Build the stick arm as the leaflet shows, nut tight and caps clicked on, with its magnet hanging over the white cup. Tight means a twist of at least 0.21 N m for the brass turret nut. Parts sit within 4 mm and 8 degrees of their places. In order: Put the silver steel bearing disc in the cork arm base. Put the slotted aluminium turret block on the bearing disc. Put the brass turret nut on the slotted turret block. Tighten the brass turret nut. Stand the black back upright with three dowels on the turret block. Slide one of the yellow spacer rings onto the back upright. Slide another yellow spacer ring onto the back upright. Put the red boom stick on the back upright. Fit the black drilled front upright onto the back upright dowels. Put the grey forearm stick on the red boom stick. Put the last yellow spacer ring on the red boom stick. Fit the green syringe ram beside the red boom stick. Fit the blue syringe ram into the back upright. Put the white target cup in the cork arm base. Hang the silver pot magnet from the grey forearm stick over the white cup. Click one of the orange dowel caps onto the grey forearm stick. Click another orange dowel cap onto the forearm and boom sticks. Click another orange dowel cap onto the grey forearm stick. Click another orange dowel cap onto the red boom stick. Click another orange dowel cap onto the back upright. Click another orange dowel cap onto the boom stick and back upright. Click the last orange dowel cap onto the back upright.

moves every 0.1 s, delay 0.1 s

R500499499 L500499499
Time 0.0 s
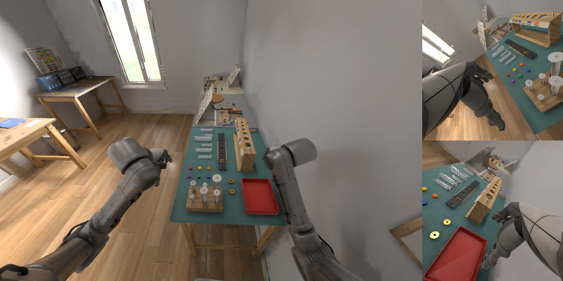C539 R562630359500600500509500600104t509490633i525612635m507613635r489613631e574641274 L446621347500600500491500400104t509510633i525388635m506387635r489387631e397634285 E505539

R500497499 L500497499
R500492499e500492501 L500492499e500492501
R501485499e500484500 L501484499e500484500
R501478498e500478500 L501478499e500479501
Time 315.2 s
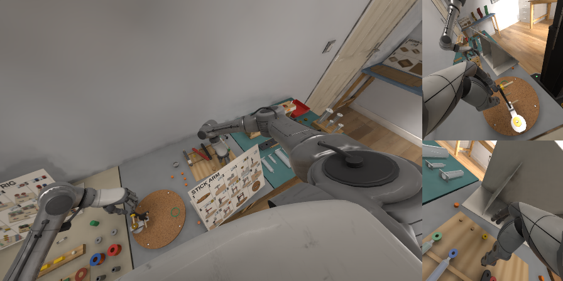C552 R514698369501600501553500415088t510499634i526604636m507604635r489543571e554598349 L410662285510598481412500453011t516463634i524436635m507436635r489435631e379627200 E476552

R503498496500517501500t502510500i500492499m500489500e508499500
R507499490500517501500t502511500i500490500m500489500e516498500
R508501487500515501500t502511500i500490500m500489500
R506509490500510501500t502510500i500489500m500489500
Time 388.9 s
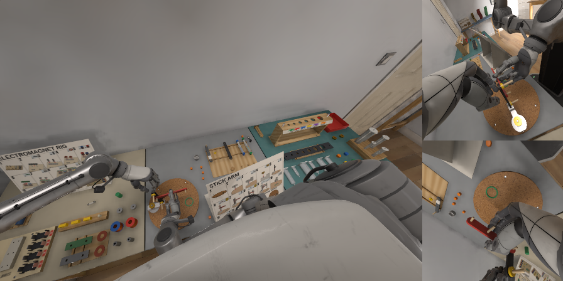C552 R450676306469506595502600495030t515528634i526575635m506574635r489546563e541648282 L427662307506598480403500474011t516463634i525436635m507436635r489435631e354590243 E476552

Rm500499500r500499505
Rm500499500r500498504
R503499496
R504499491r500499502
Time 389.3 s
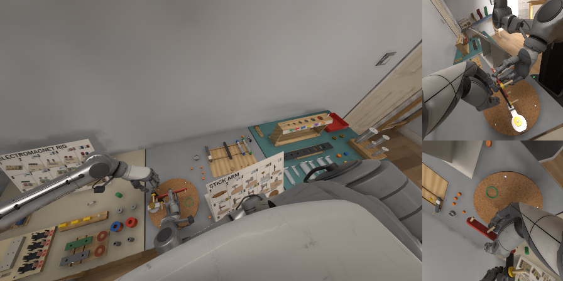C552 R450676306469506595502600495036t514525634i526577635m507577635r489544570e541648282 L427662307506598480403500474011t516463634i525436635m507436635r489435631e354590243 E476552

R506500484
R507500479
R508499475e501502490
R508499474
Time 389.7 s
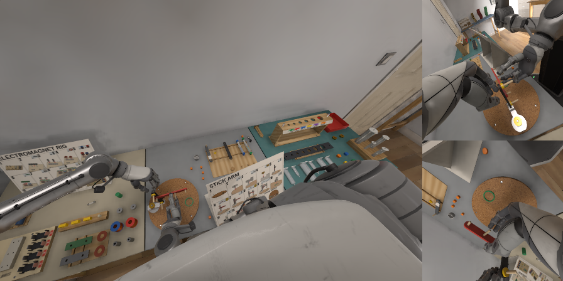C552 R452676299469506595502600495036t514525634i526577635m507577635r489543572e542649277 L427662307506598480403500474011t516463634i525436635m507436635r489435631e354590243 E476552

R505499482
hold
hold
hold
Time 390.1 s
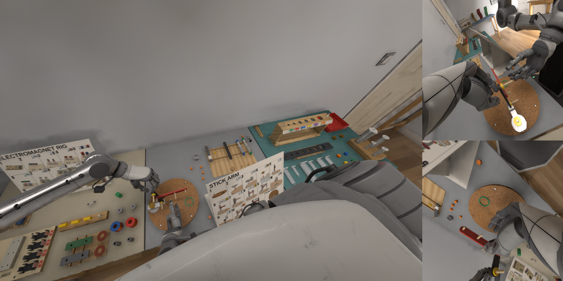C552 R453675293469506595502600495036t514525634i526577635m507577635r489543572e542649275 L427662307506598480403500474011t516463634i525436635m507436635r489435631e354590244 E476552

R502500500
hold
R502500499 L501499499
R502500500
hold
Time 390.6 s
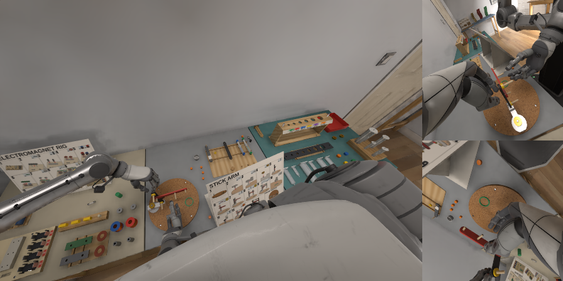C552 R453676293469506595502600495036t514525634i526577635m507577635r489543572e543649275 L427662307506598480403500474011t516463634i525436635m507436635r489435631e354589243 E476552

hold
hold
R505493489499501504500
R508486480498502509500
R509477486498502514500
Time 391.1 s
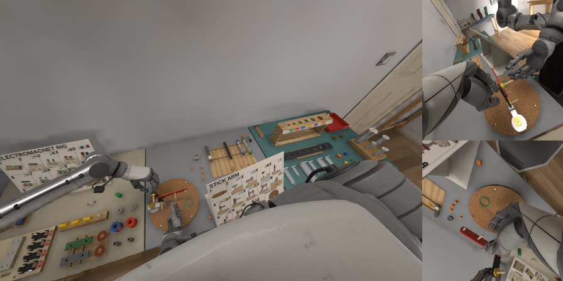C552 R455674290470506595498600493036t514525634i526577635m507577635r489543572e545649272 L427662307506598480403500474011t516463634i525436635m507436635r489435631e354589243 E476552

R507470499500501518500
R504466510503500519500
R503465515504499520500
R504465519504499520500
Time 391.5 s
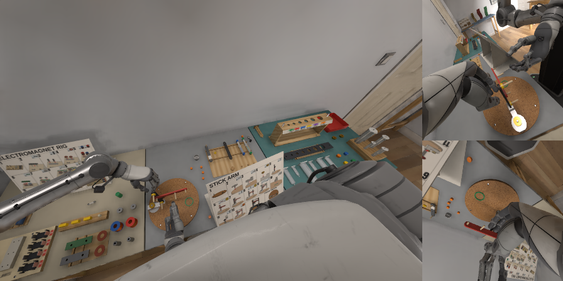C552 R456661291471498596473596494036t514525634i526577635m507577635r489543572e551649278 L427662307506598480403500474011t516463634i525436635m507436635r489435631e353590244 E476552

R506465522503499520500
R511467528500499519500e521491533
R516470535497499519500e528487537
R520474540493499517500e535484536
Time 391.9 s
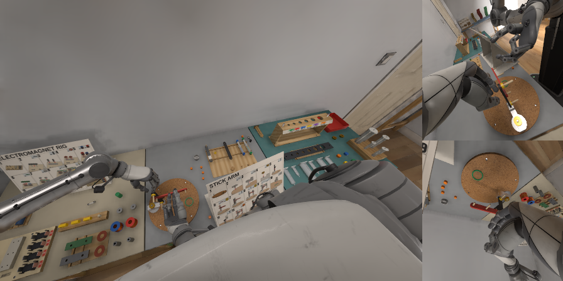C552 R459648299471489595450586495036t514525634i526577635m507577635r489543572e557646287 L427662307506598480403500474011t516463634i525436635m507436635r489435631e354589243 E476552

R523479543489500515500e540480534
R526484544487500513500e545475533
R528487544486499512500e548470532
R529490543484499511500
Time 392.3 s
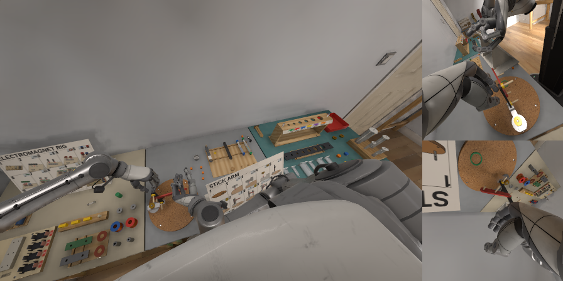C552 R468640317473498596432571482036t514525634i526577635m507577635r489543572e574638300 L427662307506598480403500474011t516463634i525436635m507436635r489435631e353589243 E476552

R529492542483499510500
R529494542483499508500
R529496542483498507500
R528498541482498507500
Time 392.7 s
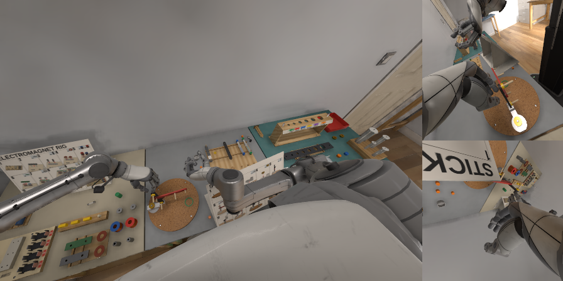C552 R480637336470518594423554466036t514525634i526577635m507577635r489543572e595621312 L427662307506598480403500474011t516463634i525436635m507436635r489435631e353589243 E476552

R528500541482499507500
R529502540482500506500
R528504538482500505500
R527507537481501504500
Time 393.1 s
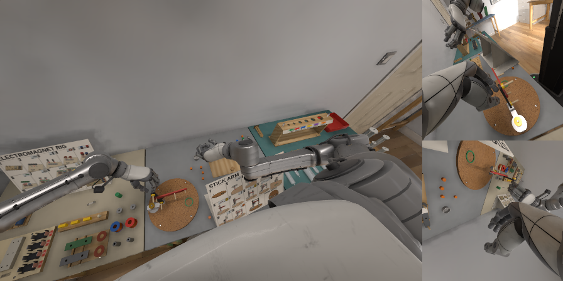C552 R493639355466542584419532451036t514525634i526577635m507577635r489543572e615593318 L427662307506598480403500474011t516463634i525436635m507436635r489435631e353589243 E476552

R526510537481502503500
R525513535481502501500
R524516532481503500500
R522519528481504499500
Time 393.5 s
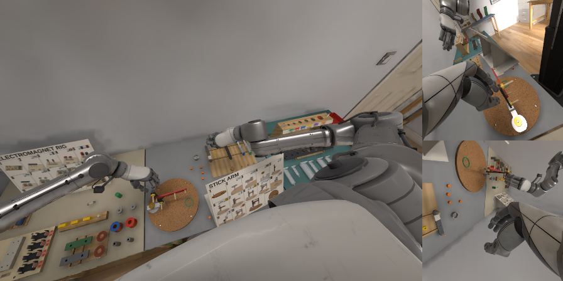C552 R503644368465560572417516447036t514525634i526577635m507577635r489543572e618579323 L426662307506598480403500474011t516463634i525436635m507436635r489435631e353589243 E476552

R521523526481505498500
R519526522481505496500
R517529519482505494500
R515532515482506492500
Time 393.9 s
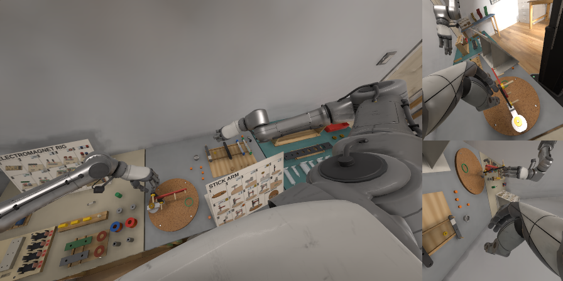C552 R513656380472580552413502451036t514525634i526577635m507577635r489543572e607559339 L426662307506598480403500474011t516463634i525436635m507436635r489435631e353589243 E476552

R514535512483507491500
R513536510483507490500
R513537509483506490500
R512538510484506491500e445512524
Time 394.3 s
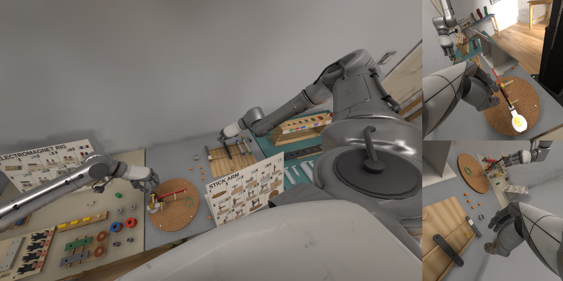C552 R520672385486594532409500459036t514525634i526577635m507577635r489543572e585552353 L427662307506598480403500474011t516463634i525436635m507436635r489435631e353589242 E476552

R512541509484507491500e455528515
R512544507483508492500e462541508
R510545506484508495500e469553501
R506541503489506497500e480555495
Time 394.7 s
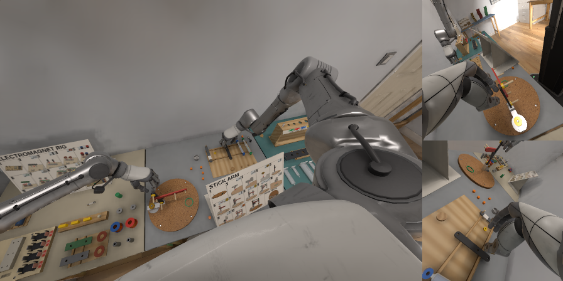C552 R525688389497599511405501467036t514525634i526577635m507577635r489543572e572562357 L427662306506598480403500474011t516463634i525436635m507436635r489435631e353589242 E476552

R503535500494503499500e490550489
R501520499e496531491
hold
hold
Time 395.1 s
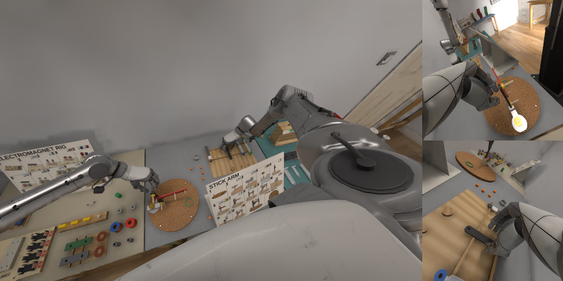C552 R526703389500600499404500472036t514525634i526577635m507577635r489543572e567581353 L427662306506598480403500474011t516463634i525436635m507436635r489435631e353589242 E476552

hold
R500499499
hold
hold
hold
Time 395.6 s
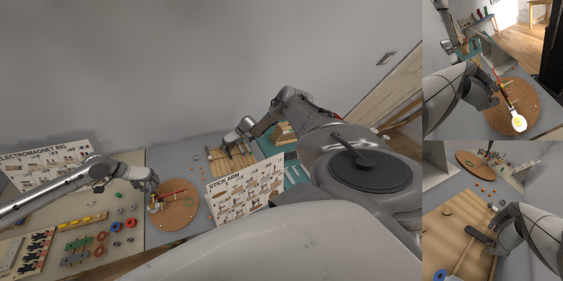C552 R526703389500600500404500472036t514525634i526577635m507577635r489543572e567581354 L427662306506598480403500474011t516463634i525436635m507436635r489435631e353589242 E476552

hold
hold
R499498498
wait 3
R500505499500501500500
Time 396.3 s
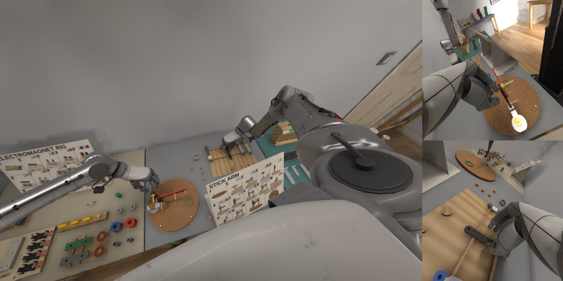C552 R526703389500600500404500472036t514525634i526577635m507577635r489543572e567581354 L427662306506598480403500474011t516463634i525436635m507436635r489435631e353589242 E476552

R500512499e497521493
R501513498e499524492
R501511499500501500500e497520493
R500509499e496517494
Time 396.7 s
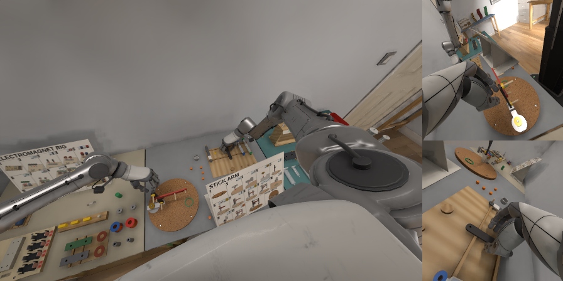C552 R526707389500600500404500473036t514525634i526577635m507577635r489543572e568587352 L427662306506598480403500474011t516463634i525436635m507436635r489435631e353589242 E476552

R500507498e496515495
R500503498e497510496
hold
hold
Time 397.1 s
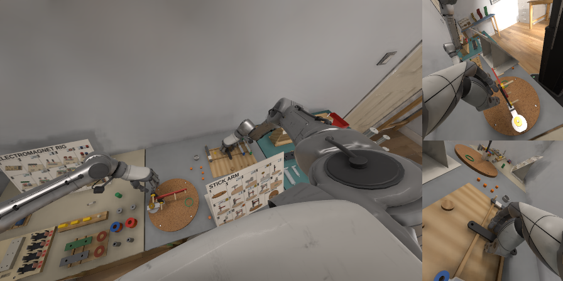C552 R526710389500600499403500474036t514525634i526577635m507577635r489543572e567591350 L427662306506598480403500474011t516463634i525436635m507436635r489435631e353589242 E476552

hold
Rt501503500i500497500m500497500
Rt501505500i500496500m500495500
Ri500496500
Rt501504500i500496500m500495500
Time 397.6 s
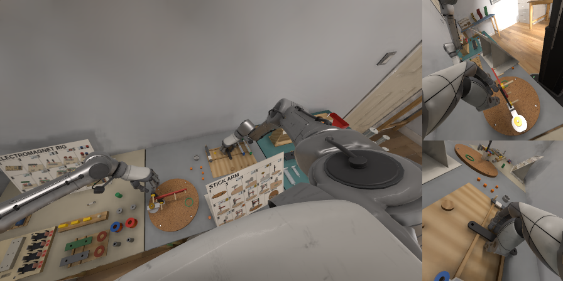C552 R526710389500600500403500474029t515528634i526574635m507573635r489543572e567592350 L427662306506598480403500474011t516463634i525436635m507436635r489435631e353589242 E476552

Rt501504500i500496500m500495500
Ri500496500m500495500
Rt501503500i500496500m500495500
R500499499t501503500i500496500m500495500
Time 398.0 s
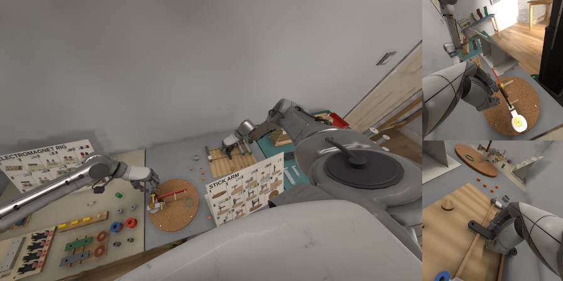C552 R526710389500600500403500474019t516532634i526568635m507567635r489543572e567592350 L427662306506598480403500474011t516463634i525436635m507436635r489435631e353589242 E476552

Rt500499500i500495500m500499500
Ri500495500m500501500
Rt501506499i499498500m500497499r500500499
Rt502518495i499496498m500492497r500500497
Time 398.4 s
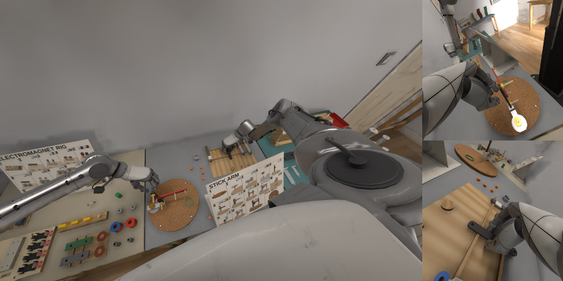C552 R526710389500600500403500474019t515531634i526565636m507566636r489543572e567592350 L427662306506598480403500474011t516463634i525436635m507436635r489435631e353589242 E476552

Rt503526491i498492496m499488495
Rt503526490i498489495m499487494r500500497
Rt502524491i498488496r500500497
Rt502523492m499486494r500500497
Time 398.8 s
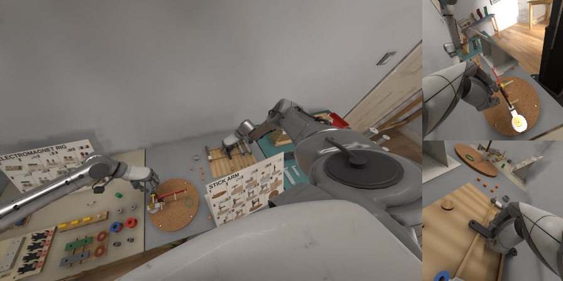C552 R526711389500600500403500474014t516535633i525566635m507565635r489544568e567592350 L427662306506598480403500474011t516463634i525436635m507436635r489435631e353589242 E476552

Rt502523492r500500497
R500496499t502524492r500500497
R501493499t502524491m500487494r500501497
R500487498t502524491r500501497e507492502
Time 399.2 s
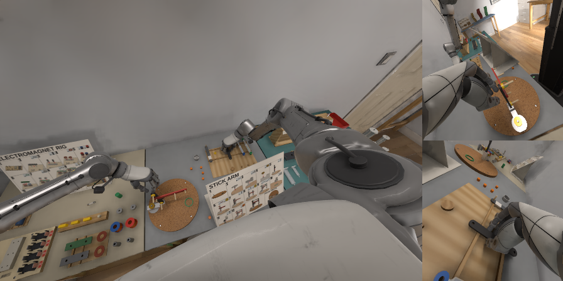C552 R526710389500600500403500474014t516534634i526565635m506565635r489544564e567591350 L427662306506598480403500474011t516463634i525436635m507436635r489435631e353589242 E476552

R500479498t502524491e513486503
R501479499t502524491r500501498e510487504
Rt502524491e503495501
Rt502524491r500501499
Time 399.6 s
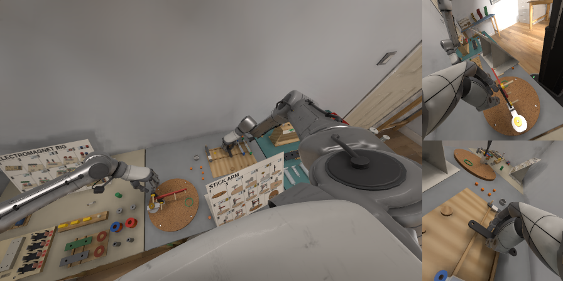C552 R526703389500600500403500474014t516534634i526565635m507565635r489545561e573584351 L427662306506598480403500474011t516463634i525436635m507436635r489435631e353589242 E476552

R499499499t502524491r499502499
Rt502524491
Rt502524491
Rt502524491
Rt502524491
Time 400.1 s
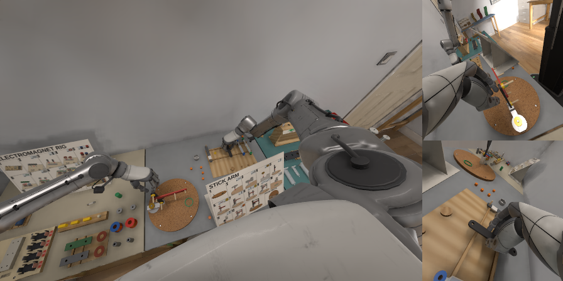C552 R526703389500600500403500474014t516534634i526565635m507565635r488547560e573585351 L427662306506598480403500474011t516463634i525436635m507436635r489435631e353589242 E476552

Rt502524491
R500490498t501524491 L498497507
R500474499t501524491 L494494521
R500459499t501524491 L491484528
R500451499t501524491 L491468527
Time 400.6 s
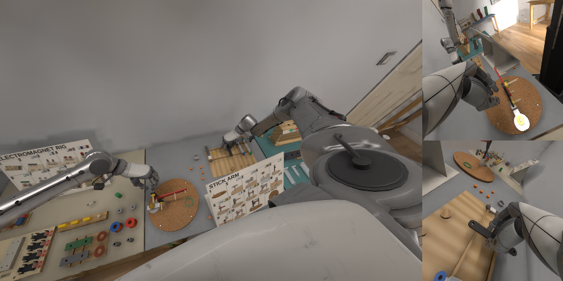C552 R526698389500600500403500474014t516534634i526565635m507565635r488547560e575580352 L425661311506598480403500474011t516463634i525436635m507436635r489435631e354589245 E476552

R500446498t501524491e516457503 L491457523
R501444498t501524491e515459501 L492457520500499501500
R500443498t501524491e515461498 L494468514
R500444499t501524491e513464497 L498484506
